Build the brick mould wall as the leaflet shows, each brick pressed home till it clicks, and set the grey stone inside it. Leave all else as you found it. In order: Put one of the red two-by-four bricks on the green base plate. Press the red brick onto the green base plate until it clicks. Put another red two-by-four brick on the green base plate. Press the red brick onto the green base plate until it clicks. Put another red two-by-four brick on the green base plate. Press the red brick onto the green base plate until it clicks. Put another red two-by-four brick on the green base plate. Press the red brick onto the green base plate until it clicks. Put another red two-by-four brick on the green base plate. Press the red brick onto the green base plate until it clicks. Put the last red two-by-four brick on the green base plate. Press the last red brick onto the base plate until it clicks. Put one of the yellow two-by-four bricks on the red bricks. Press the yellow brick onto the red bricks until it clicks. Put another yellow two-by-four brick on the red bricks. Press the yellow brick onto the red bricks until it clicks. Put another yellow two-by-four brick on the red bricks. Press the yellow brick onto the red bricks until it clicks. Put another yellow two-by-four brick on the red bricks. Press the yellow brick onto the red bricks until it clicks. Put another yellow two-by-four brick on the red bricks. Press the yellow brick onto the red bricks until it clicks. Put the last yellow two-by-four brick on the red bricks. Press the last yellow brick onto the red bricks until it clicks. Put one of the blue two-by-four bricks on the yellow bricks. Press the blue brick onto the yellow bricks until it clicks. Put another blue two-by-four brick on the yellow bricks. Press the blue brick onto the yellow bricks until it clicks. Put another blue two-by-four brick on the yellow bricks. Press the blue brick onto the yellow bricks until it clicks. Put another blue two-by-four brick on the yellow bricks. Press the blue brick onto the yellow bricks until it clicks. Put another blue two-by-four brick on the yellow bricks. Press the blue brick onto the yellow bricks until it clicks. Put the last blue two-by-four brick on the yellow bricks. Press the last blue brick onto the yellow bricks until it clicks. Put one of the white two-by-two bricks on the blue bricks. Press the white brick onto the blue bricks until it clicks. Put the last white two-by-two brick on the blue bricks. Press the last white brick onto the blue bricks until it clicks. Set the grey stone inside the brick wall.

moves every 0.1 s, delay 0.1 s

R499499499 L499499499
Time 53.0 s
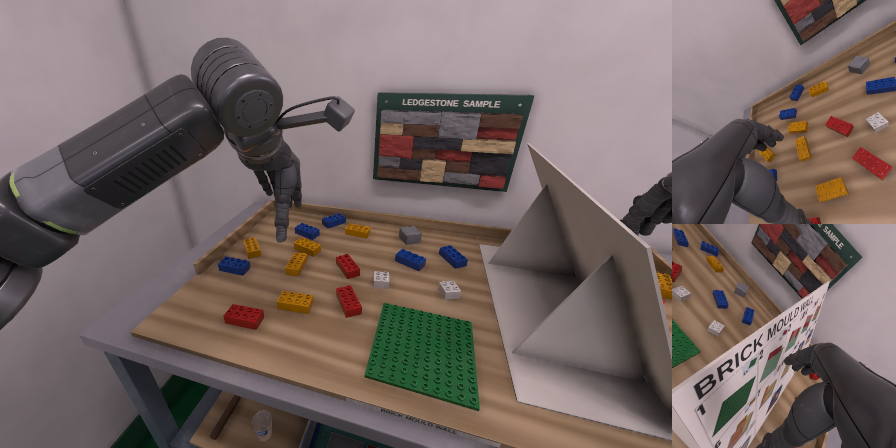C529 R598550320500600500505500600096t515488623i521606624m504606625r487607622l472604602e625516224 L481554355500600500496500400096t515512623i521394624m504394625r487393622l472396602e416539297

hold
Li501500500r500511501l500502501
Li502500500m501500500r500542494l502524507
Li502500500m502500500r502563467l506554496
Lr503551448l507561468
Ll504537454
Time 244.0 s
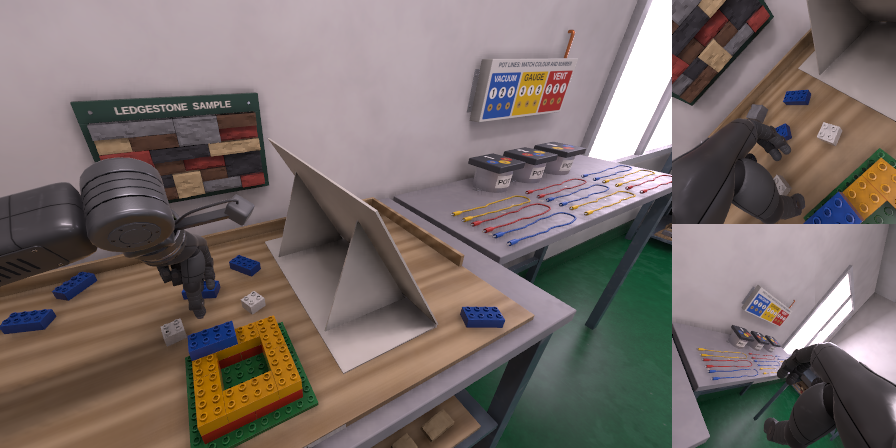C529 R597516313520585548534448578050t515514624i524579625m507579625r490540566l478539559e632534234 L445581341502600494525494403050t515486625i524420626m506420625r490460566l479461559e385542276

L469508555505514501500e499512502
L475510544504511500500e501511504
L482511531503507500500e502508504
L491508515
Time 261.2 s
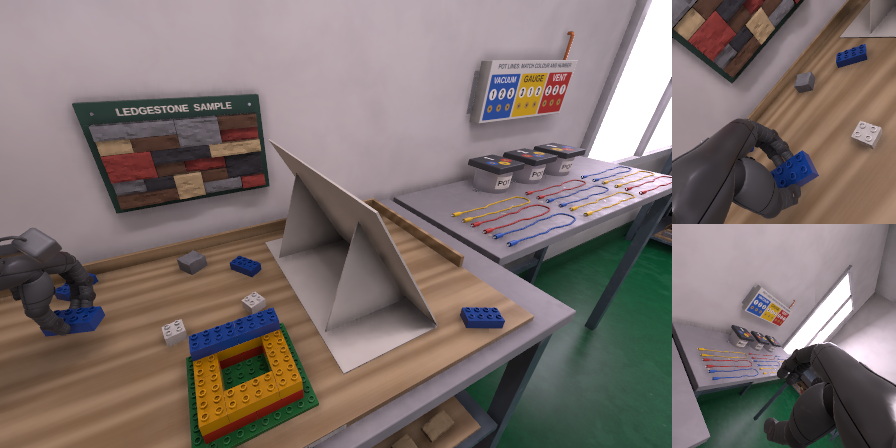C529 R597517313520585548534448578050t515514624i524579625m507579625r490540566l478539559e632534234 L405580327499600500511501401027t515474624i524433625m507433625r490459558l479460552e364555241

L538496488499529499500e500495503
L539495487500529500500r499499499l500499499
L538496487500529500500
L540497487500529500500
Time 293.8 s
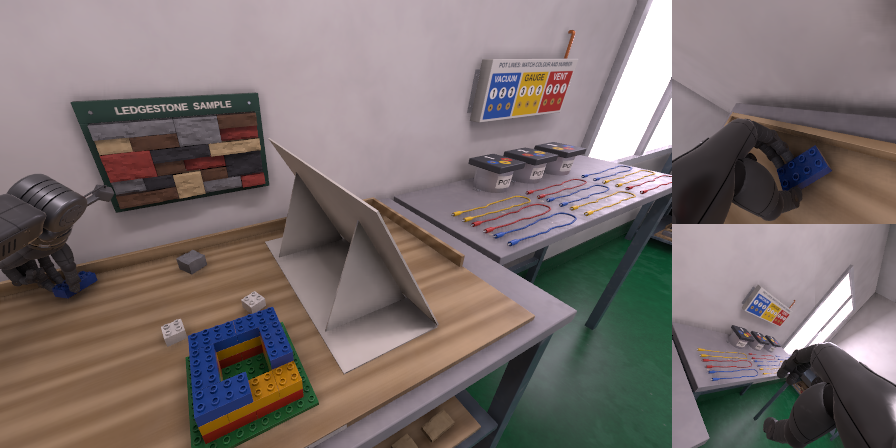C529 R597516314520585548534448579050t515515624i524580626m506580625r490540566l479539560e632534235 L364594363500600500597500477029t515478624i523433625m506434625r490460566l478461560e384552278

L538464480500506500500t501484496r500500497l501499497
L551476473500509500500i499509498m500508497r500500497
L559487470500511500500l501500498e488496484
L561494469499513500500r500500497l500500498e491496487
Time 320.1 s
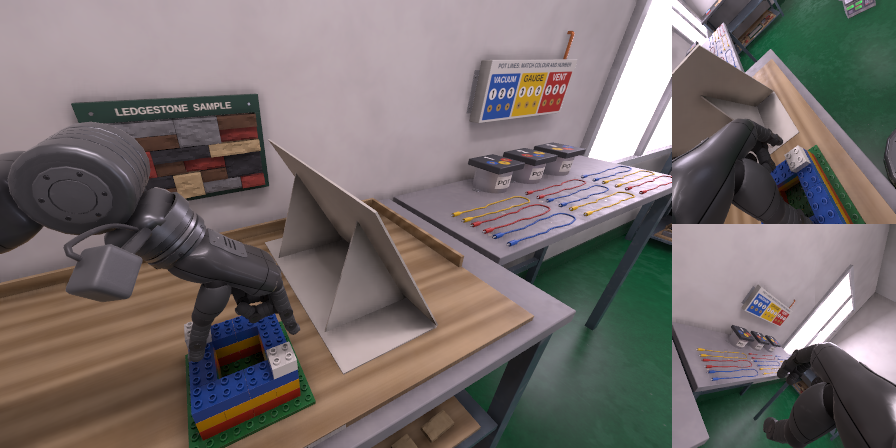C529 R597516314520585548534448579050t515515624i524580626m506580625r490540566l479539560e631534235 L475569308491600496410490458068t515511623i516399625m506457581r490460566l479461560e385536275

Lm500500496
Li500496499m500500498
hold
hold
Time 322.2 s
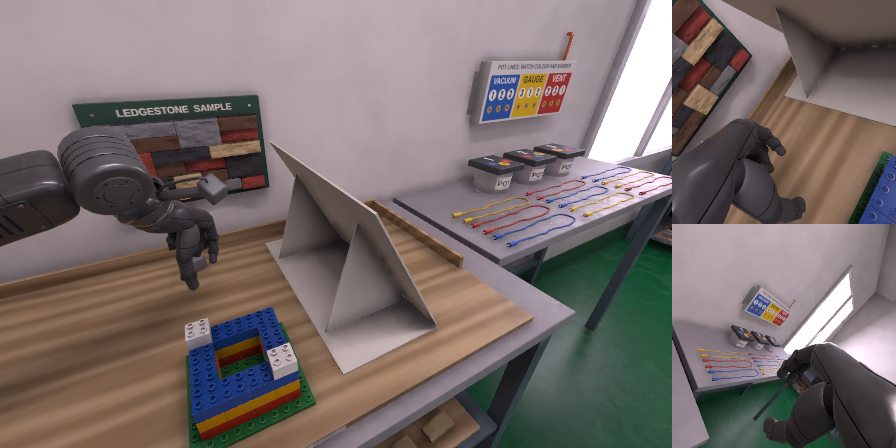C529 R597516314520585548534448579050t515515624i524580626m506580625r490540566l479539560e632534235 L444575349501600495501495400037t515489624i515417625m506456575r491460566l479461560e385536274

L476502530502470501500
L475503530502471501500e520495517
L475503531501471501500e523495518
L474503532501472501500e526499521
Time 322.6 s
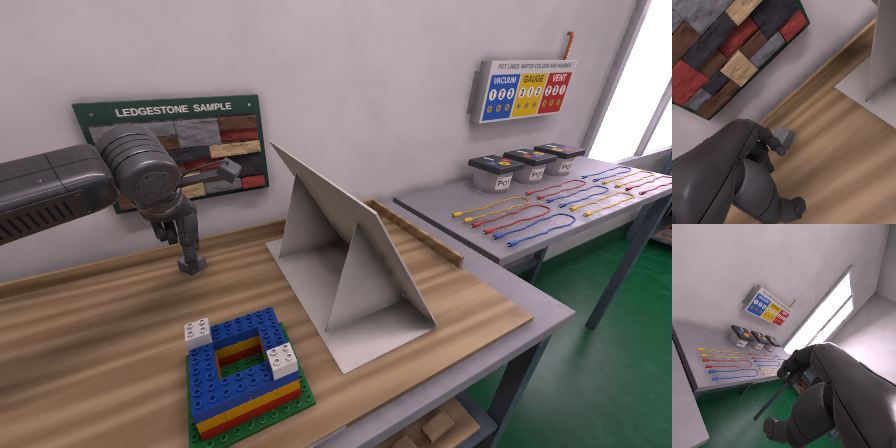C529 R597516314520585548534448579050t515515624i524580626m506580625r490540566l479539560e632534235 L434576362501600497542497409037t515489624i515417625m506456575r490460566l478461560e392535281

L474504533502473501500e528502522
L472505536502473501500e535504524
L472506536501474501500
L477509529501479501500
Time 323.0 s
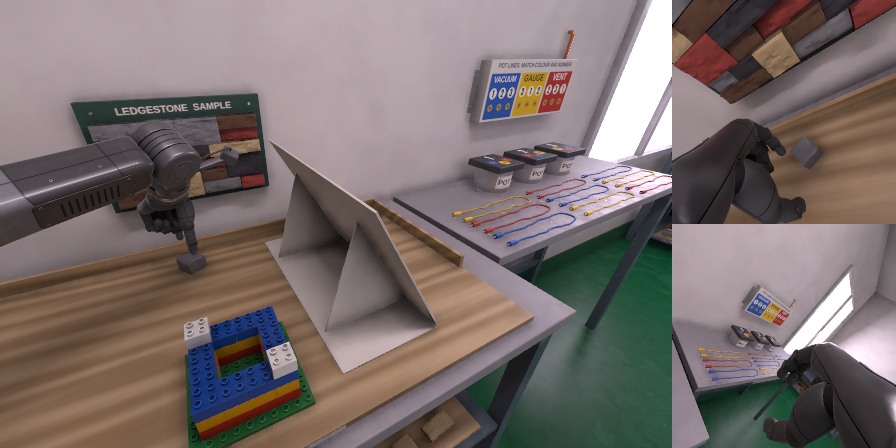C529 R597516314520585548534448579050t515515624i524580626m506580625r490540566l479539560e632534235 L424578376501600499573499432037t515489624i515417625m506456575r490460566l478461560e403534289

L485511519501486501500
L492507509501493501500
hold
hold
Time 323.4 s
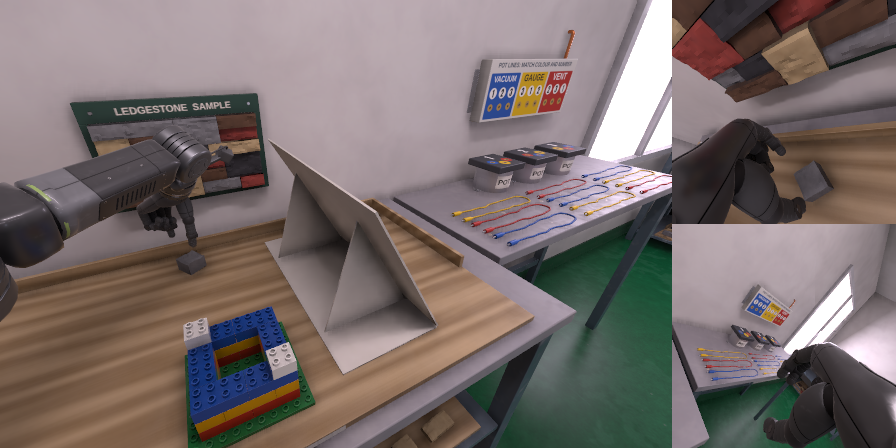C529 R597516314520586548534448579050t515515624i524580626m506580625r490540566l479539560e631534235 L417582385500600500586500450037t515489624i515417625m506456575r490460566l478461560e415538296

hold
L499499499
L500508500t500495500i500505500
L503523501
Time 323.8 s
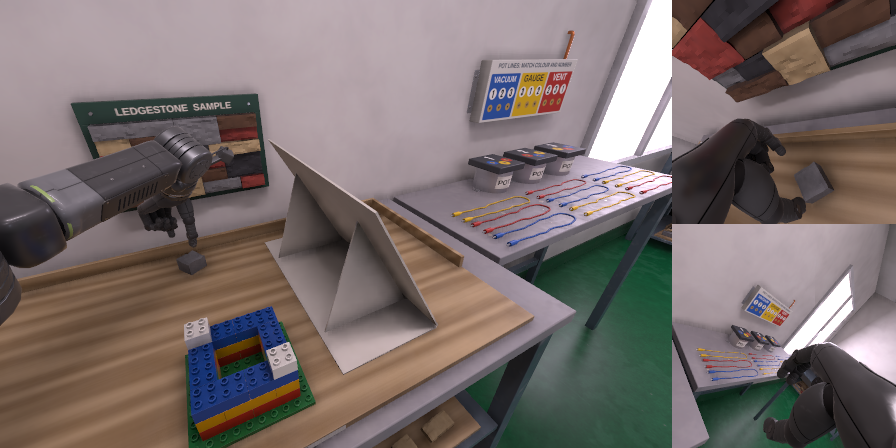C529 R597516314520585548534448579050t515515624i524580626m506580625r490540566l479539560e632534235 L417582385500600500586500450037t515489624i515417625m506456575r490460566l478461560e415538296

L504532501500499500500i500505500
L503530500t500496500i500505500
L501519499t500496500i500505500
L499509499t500496500i500505500
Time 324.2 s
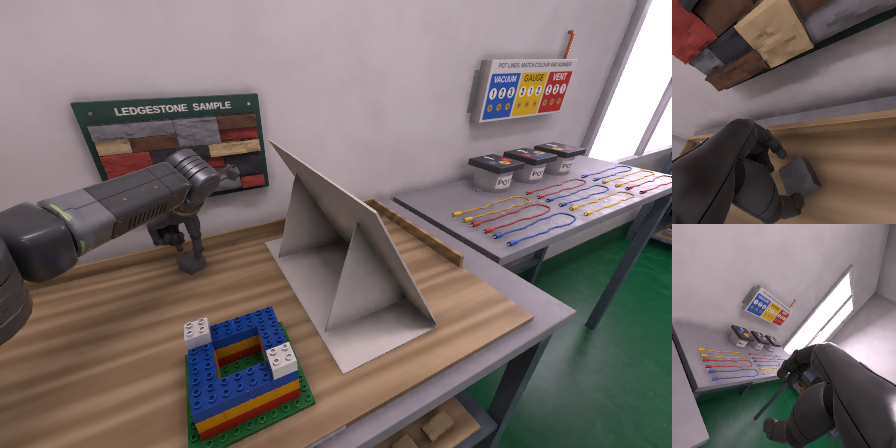C529 R597516314520586548534448579050t515515624i524580626m506580625r490540566l479539560e632534235 L418592386500600500587500450029t515484625i515423626m506456575r490460566l478461560e415544297

Lt500496500i500505500
L500500499t500499500i500502500
L500500499t500496499i500504499m500500499l500500499
Lt501492498i501508498m500500497r500500497l501500497
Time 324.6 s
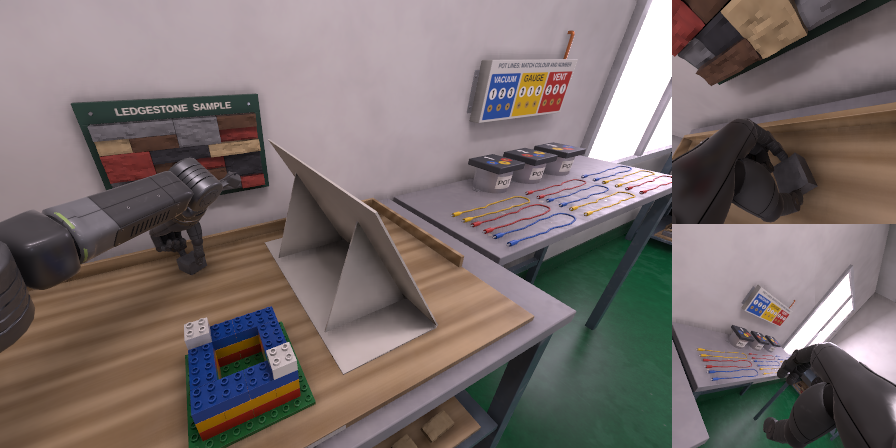C529 R597516314520585548534448579050t515515624i524580626m506580625r490540566l479539560e632534235 L418595386500600500587500451025t515482625i515427626m506456575r490460566l478461560e414545297

Lt501488498i501511498
Lm500500497r500500497
L499491498t501488498i501511498m500500497r500500497l501500497
L499476498m500500497e504487499
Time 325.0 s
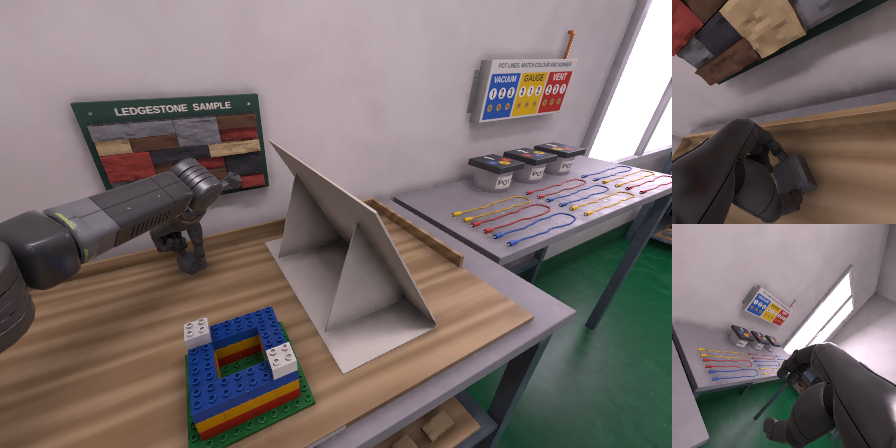C529 R597516314520585548534448579050t515515624i524580626m506580625r490540566l479539560e631534235 L418595386500600500587500450023t515480624i515428625m506456571r490460563l479461557e414545297

L503461495501503499500m500500497r500500497
L509452487501509500500m500500497r500499497l500500498
L516457475500516500500
L523469464500520500500m500500497r500499497l500499498
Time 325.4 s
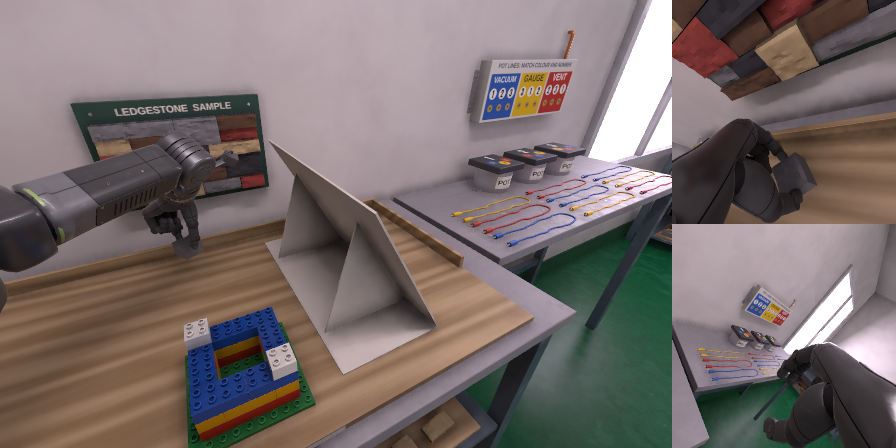C529 R597516314520585548534448579050t515515624i524580626m506580625r490540566l479539560e631534235 L420580383500600501583501444023t515480624i515428625m506456567r490460559l479461554e412538295

L527483458499523500500e464486473
L529491456499524500500m500500497r500499498l500499498
L530494457500526499500
L529496458500526499500
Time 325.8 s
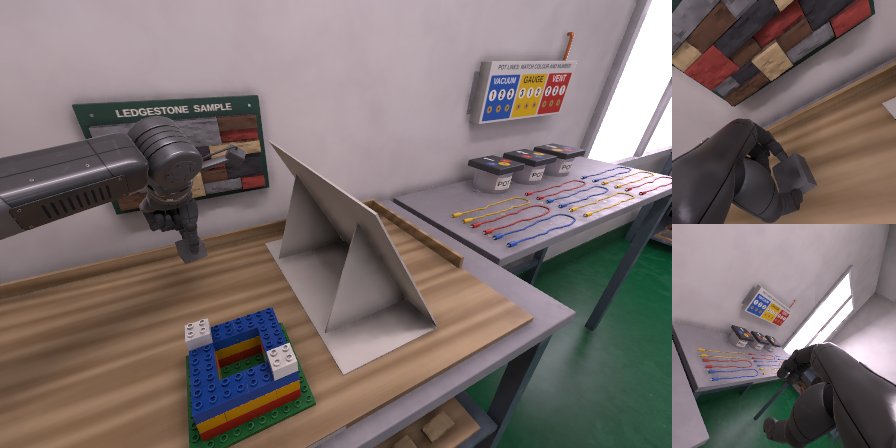C529 R597517314520585548534448579050t515515624i524580626m506580625r490540566l479539560e632534235 L431574367499600501561501421023t515480624i515428625m506456564r490459557l478460552e399532285

L529495458499527499500m500499499r500498499l500499499
L528495459499526500500e482499482
L529495459499527500500
L529495459500526500500
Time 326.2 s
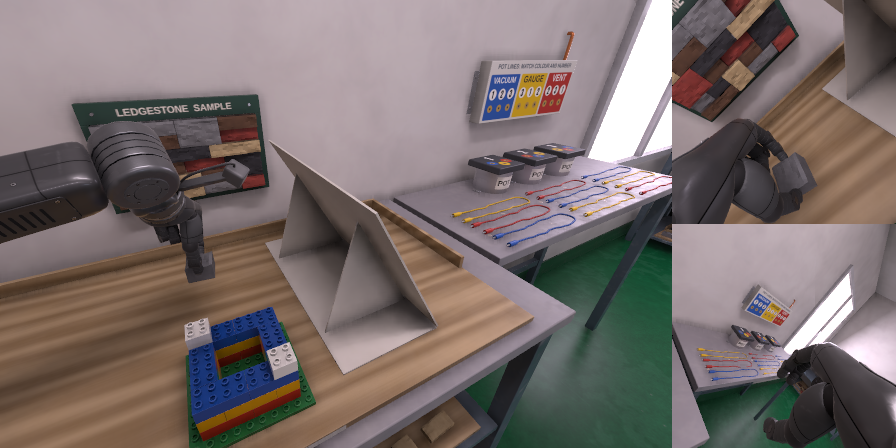C529 R597516314520586548534448579050t515515624i524580626m506580625r490540566l479539560e632534235 L441572352500600501532501405023t515480624i515428625m506455563r490457556l478459551e389532277

L529494458500526499500
L529495456499526499500
L530495455499525500500e492499490
L532496454499523500500e496496493
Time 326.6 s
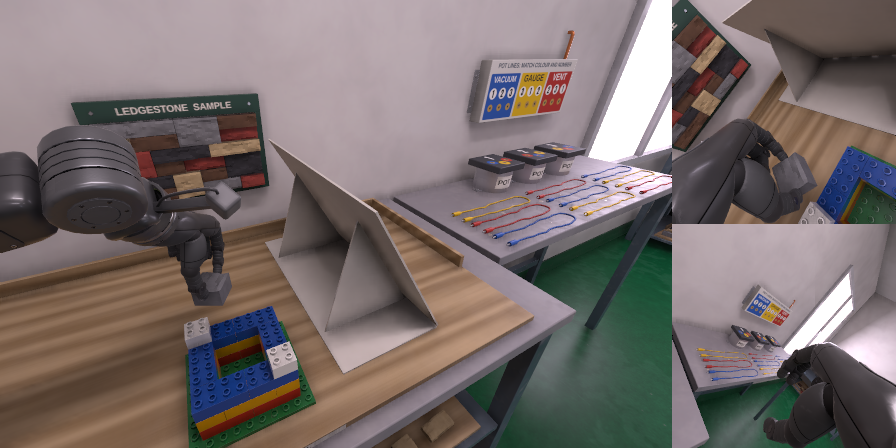C529 R597516314520585548534448579050t515515624i524580626m506580625r490540566l479539560e632534235 L455570333500600500492500400023t515480624i515428625m506455563r490457556l478459551e384533271

L529499459499519500500e499497497
L522504469499515499500e498501498
L513505481500509499500
L505503492
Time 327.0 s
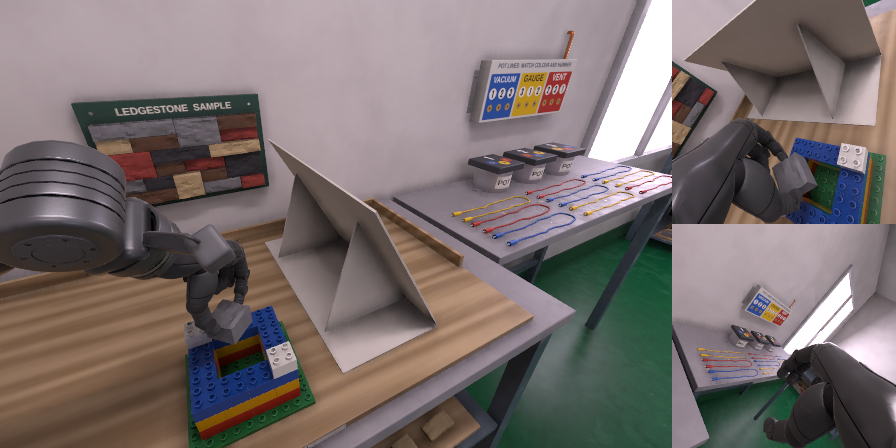C529 R597516314520586548534448579050t515515624i524580626m506580625r490540566l479539560e631534235 L465571319500600500468500405023t515480624i515428625m506455563r490457556l478459551e382532270

hold
hold
L499499499
L499501499
L500511499499501500500
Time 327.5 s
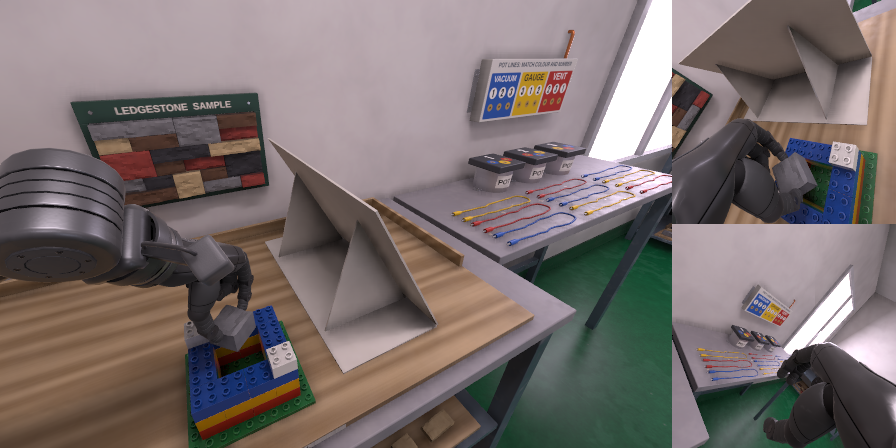C529 R597516314520585548534448579050t515515624i524580626m506580625r490540566l479539560e631534235 L466571317500600500466500406023t515480624i515428625m506455563r490457556l478459551e382532269

L501521500t500489499
L501527500
L500527499
L499524499
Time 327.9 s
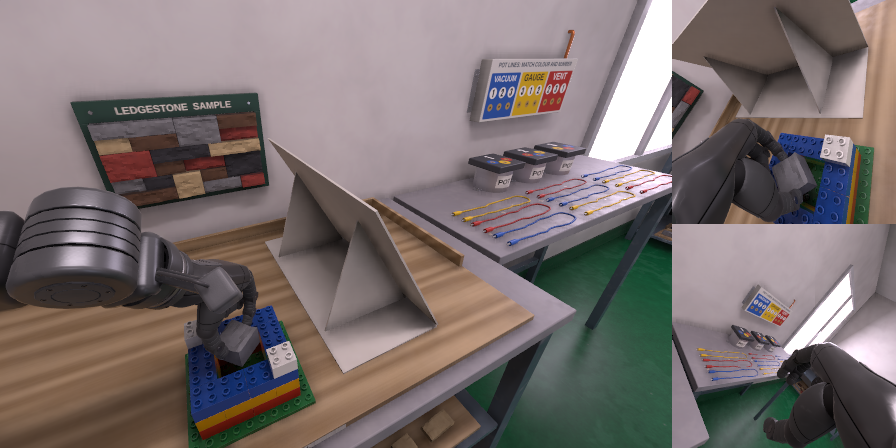C529 R597516314520585548534448579050t515515624i524580626m506580625r490540566l479539560e631534235 L466580318500600499466499406023t515480625i515428625m506455563r490457556l478459551e382536271

L499521499
L499516499
L500511499
L500505499
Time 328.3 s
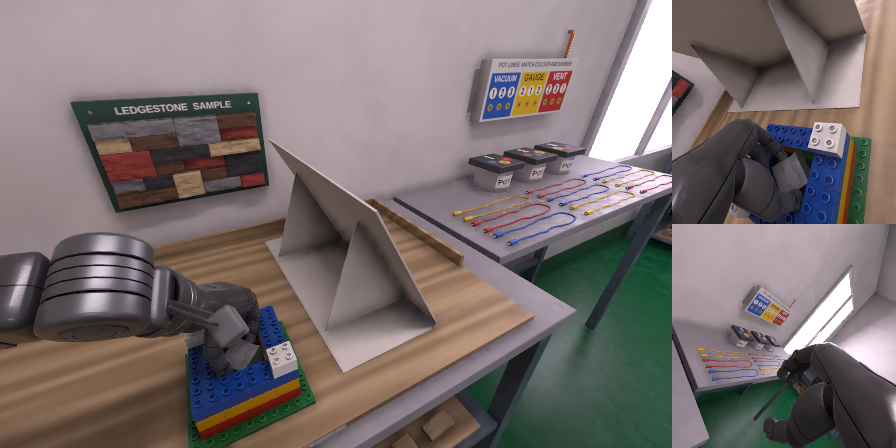C529 R597516314520585548534448579050t515515624i524580626m506580625r490540566l479539560e632534235 L466588317500600499466499406023t515480625i515428625m506455563r490457556l478459551e381540271

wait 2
Lt500492498i501509498
Lt500497500i500503500
L500498499t500501500i500499500
Lt500501500i500498500
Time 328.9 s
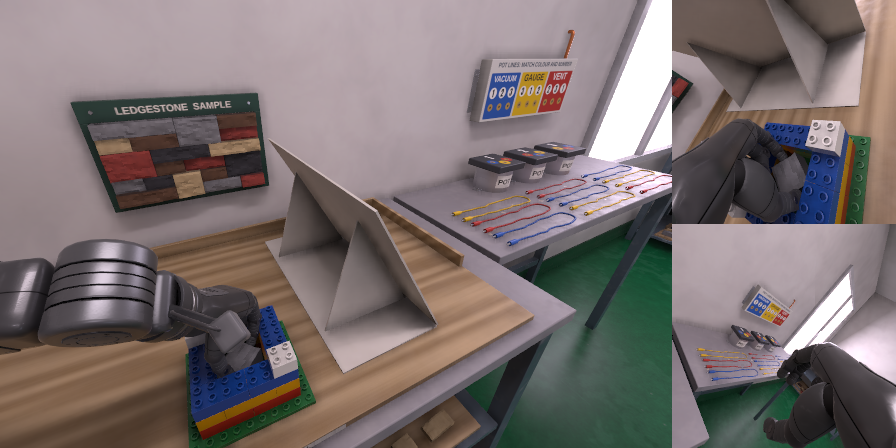C529 R597516314520585548534448579050t515515624i524580626m506580625r490540566l479539560e631534235 L466589318500600499466500406024t515481625i515428625m506455563r490457556l478459551e381540272

L499497499t500502500i500498500
L499496499t500503500i501497500e501494498
L500492499t499504500i500496500e499495498
L500486499t499505500i500496500e501492498
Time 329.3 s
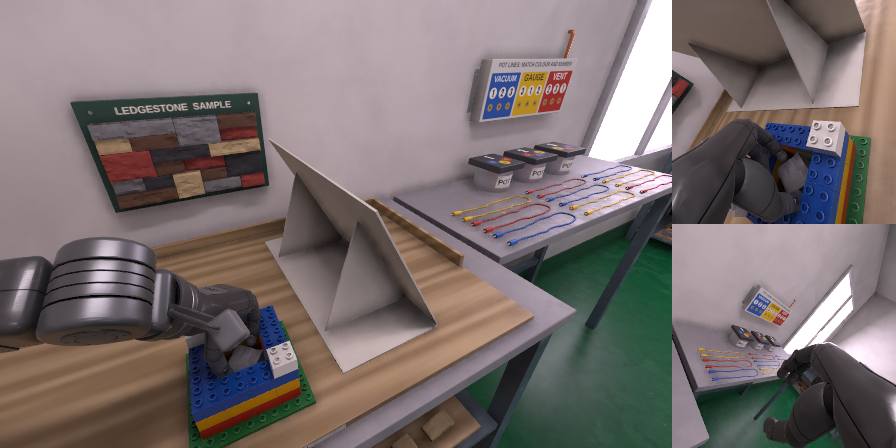C529 R597516314520585548534448579050t515515624i524580626m506580625r490540566l479539560e632534235 L466589318500600499466499406026t515482625i515426625m506455563r490457556l478459551e381540271

L499479499t499503500m500500502r500501501l500501501
L499471499t500501500i500499500m500501503r500501502
L499466497t500499500m500501505r500502503l500501501
L497462494m500500506r500501506l501501505
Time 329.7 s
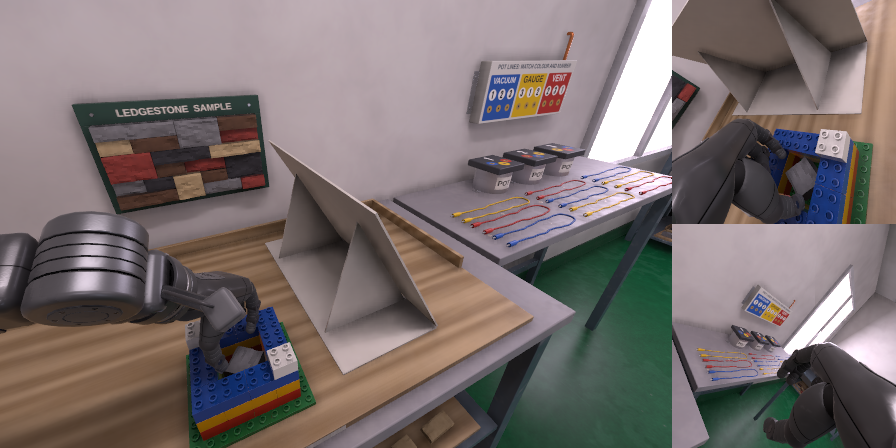C529 R597516314520585548534448579050t515515624i524580626m506580625r490540566l479539560e632534235 L466582318500600500466500406032t515486625i515422625m506456564r490458557l478459551e382537271

L492456484t500498500m500500506l501501504
L487452473m500500505r500500503
L483450464m500500504r500500502l500500502e489486474
L481451461r500500502e490487473
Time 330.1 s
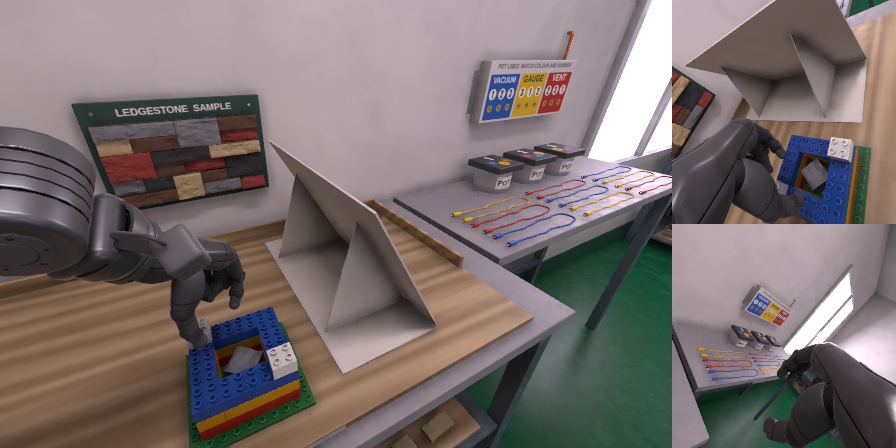C529 R597517314520586548534448579050t515515624i524580626m506580625r490540566l479539560e632534235 L463565312500600500466500406030t515484625i515422625m506456572r490459562l479461556e380532266

L481453460l500500502e491489475
L482454462r499500502l500500502e493490478
L485461468
L489472477l500500502
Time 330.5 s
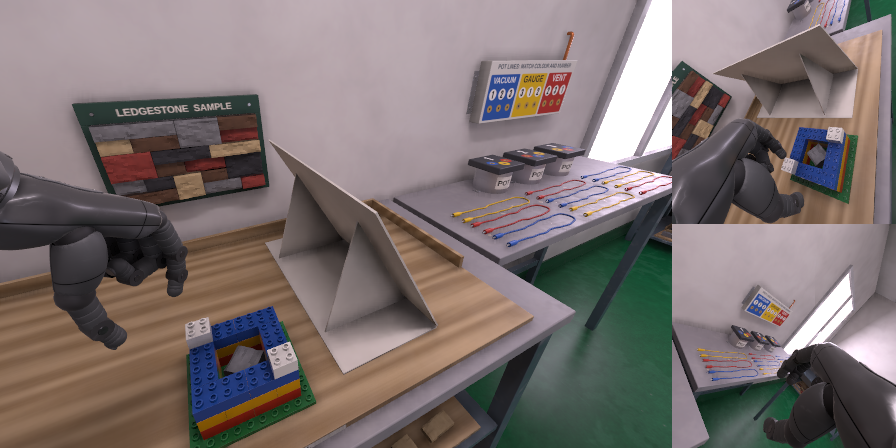C529 R597516314520585548534448579050t515515624i524580626m506580625r490540566l479539560e632534235 L456546297500600500466500406030t515484625i515422625m506456574r490459565l478461558e376527256

L494484488l501500501
Lr500501501
hold
L500500500
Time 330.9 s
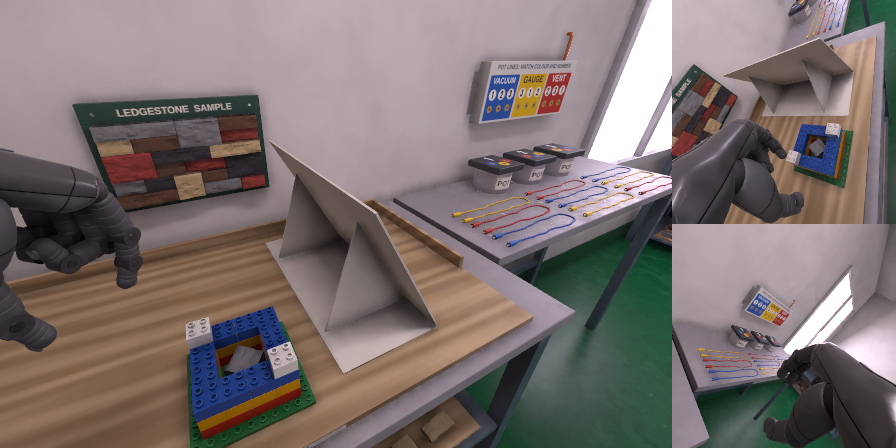C529 R597516314520585548534448579050t515515624i524580626m506580625r490540566l479539560e632534236 L453538291500600500466500406030t515484625i515422625m506456574r490459566l479461559e376525253

hold
hold
hold
hold
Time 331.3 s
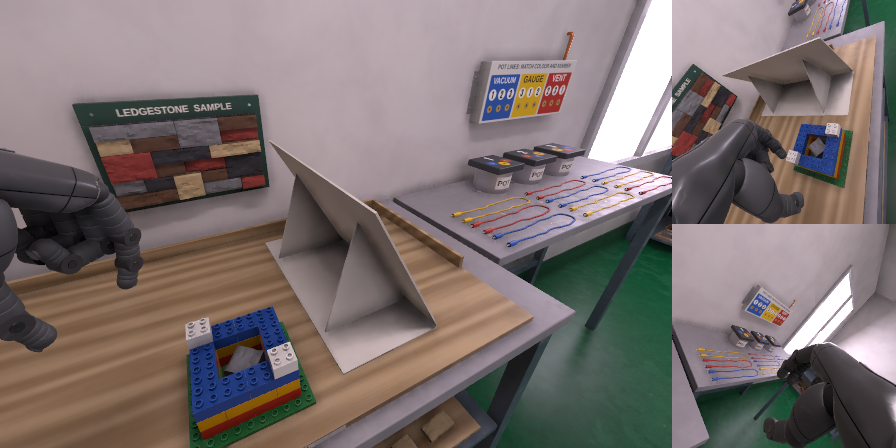C529 R597516314520585548534448579050t515515624i524580626m506580625r490540566l479539560e632534235 L453538291500600500466500406030t515484625i515422625m506456574r490460566l479461559e376525253

hold
hold
hold
hold
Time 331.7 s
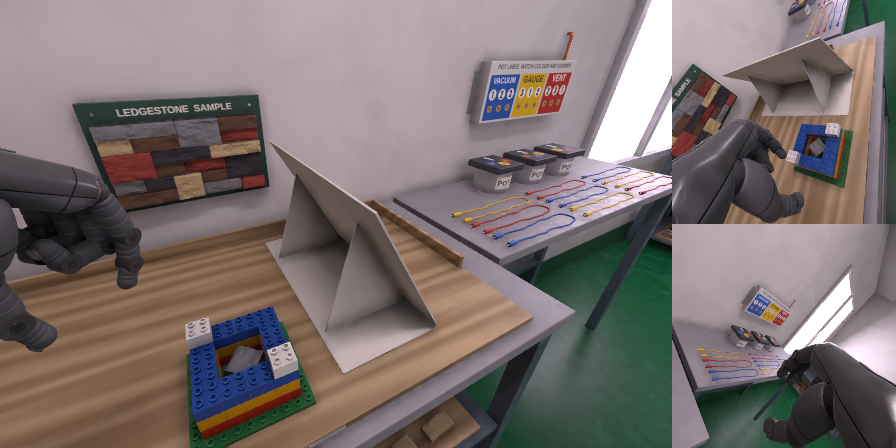C529 R597516314520585548534448579050t515515624i524580626m506580625r490540566l479539560e632534235 L453538291500600499466500406030t515484625i515422625m506456574r490460566l479461559e376525253

done
